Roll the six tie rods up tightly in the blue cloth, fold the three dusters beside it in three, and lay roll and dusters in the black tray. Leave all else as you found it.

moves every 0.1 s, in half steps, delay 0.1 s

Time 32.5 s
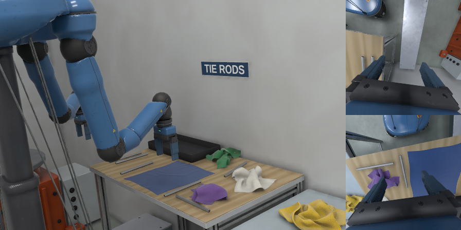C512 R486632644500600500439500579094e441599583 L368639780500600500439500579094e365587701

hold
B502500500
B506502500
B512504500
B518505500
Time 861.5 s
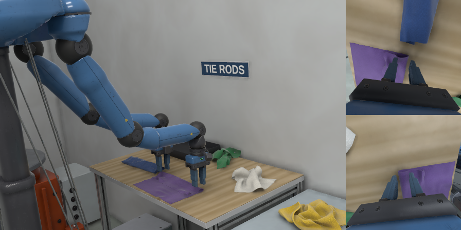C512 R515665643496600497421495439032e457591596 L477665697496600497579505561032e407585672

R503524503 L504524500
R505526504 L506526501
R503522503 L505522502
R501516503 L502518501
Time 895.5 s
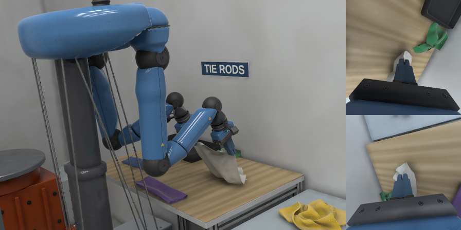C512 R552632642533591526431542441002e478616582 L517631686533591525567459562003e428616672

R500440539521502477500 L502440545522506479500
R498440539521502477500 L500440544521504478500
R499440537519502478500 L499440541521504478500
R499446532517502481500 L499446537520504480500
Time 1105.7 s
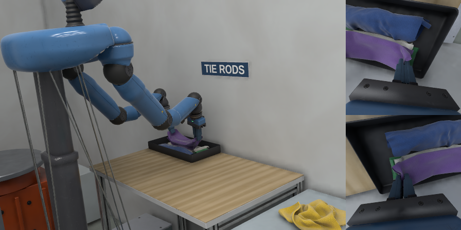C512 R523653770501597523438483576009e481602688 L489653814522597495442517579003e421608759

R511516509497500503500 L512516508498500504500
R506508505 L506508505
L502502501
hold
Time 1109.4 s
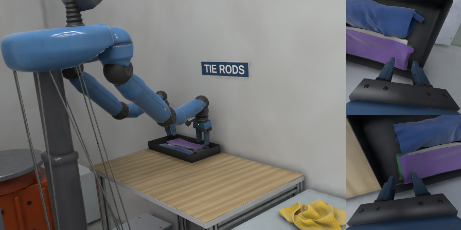C512 R529657767498598520438483577046e486599689 L487657821519598492441518579046e423602765

R501484498 L500486500
L500494500
hold
hold
R493488486500500496505 L488488492505500498504
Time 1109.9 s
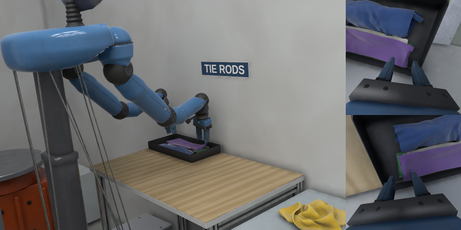C512 R529654767498598520438483577046e486599689 L487654821519598492441518579046e423602765

R486476472500502489511 L474476484511498496510
R478470460502504486500 L464468477515496496500
R475466452503504484508 L461464474516496494510
R476468446501504483500 L459470469514496493500
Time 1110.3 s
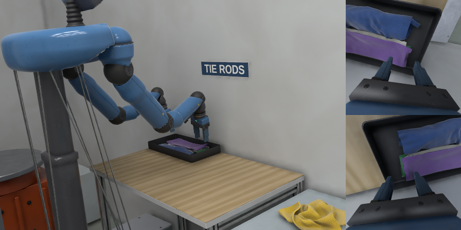C512 R527650761505598521439486578057e481606683 L483650818521598500440513579056e418609760

R475476443500502485506 L456476465513498495506
R469486436501502487500 L453486457511498496500
R465492430502500490506 L450492449509500495506
R463496425502500490500 L448494444509500495500
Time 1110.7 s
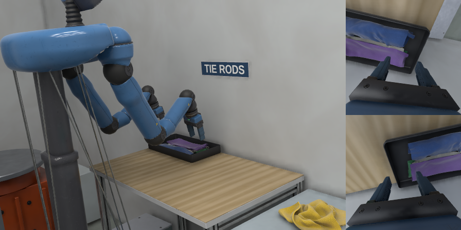C512 R521644748517596522439492579068e472616672 L473644810526596510439508579068e409618749

R462496422501500492505 L447496442509500495505
R462496422501500492500 L447498442508500497500
R463498425502502490506 L448496444508500497506
R463498425502502490500 L450496445509500495500
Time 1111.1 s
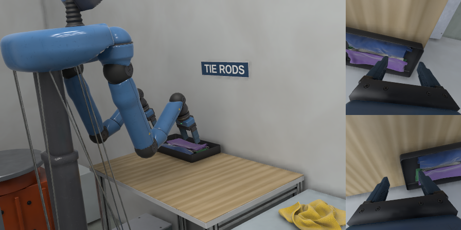C512 R513643732523594525438495578079e462624656 L461643798529594517439505579079e397625735

R463496425501500492506 L450498445507500494506
R463496425500500491500 L448498444506500496500
R464498427500500491503 L450496445508500497503
R469498436501500492500 L458496453508500497500
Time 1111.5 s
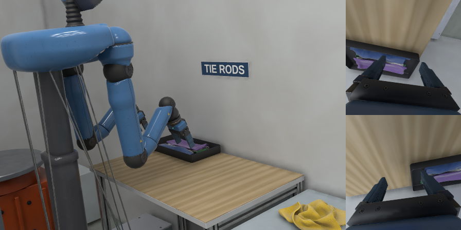C512 R505642715530592526439498579091e452628640 L450642785533592523439502579091e384628720

R476498450502500495500 L468498464506498496500
R487498475 L482500481
hold
R501502503498502499500
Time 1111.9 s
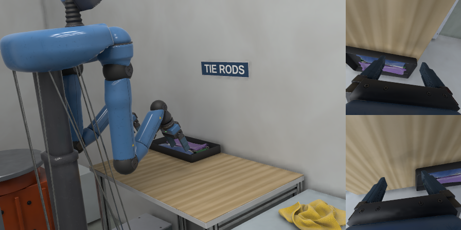C512 R499642704534590527438499579094e445628628 L443642777535590527438500579094e374628710

hold
R500500500500500500500
L499498497
hold
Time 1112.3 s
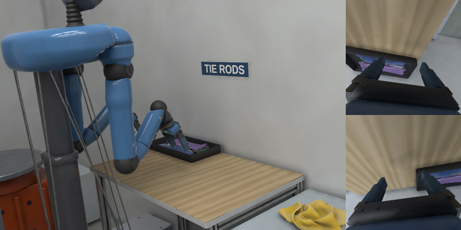C512 R500642704535590527439500579094e445628628 L443642777535590527438500579094e374628710

hold
R502500501
hold
hold
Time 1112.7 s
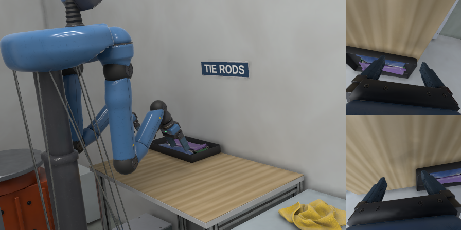C512 R500642704535590527439500579094e445628628 L443642777535590527438500579094e374628710

hold
hold
hold
hold
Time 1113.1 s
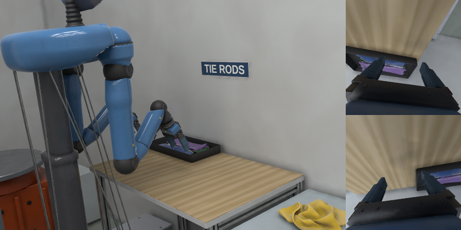C512 R500642704535590527439500579094e445628628 L443642777535590527438500579094e374628710

hold
hold
hold
hold
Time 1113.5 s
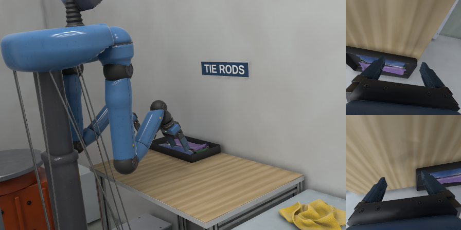C512 R500642704535590527439500579094e445628628 L443642777535590527438500579094e374628710

hold
hold
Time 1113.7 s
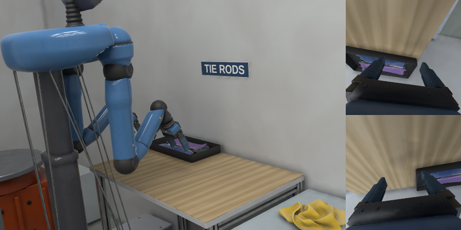C512 R500642704535590527439500579094e445628628 L443642777535590527438500579094e374628710

hold
hold
hold
hold
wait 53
done
